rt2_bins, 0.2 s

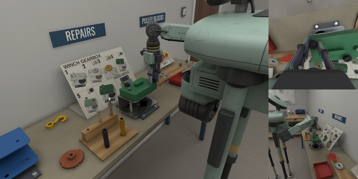R 528 -128 160, 0 -1 -100, 14 99 0, 26. Base. Camera 29 531 536, 62 -63 -47, -73 -68 -5

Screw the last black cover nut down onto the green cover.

0 128 128 128 128 128 128 171 128 128 128
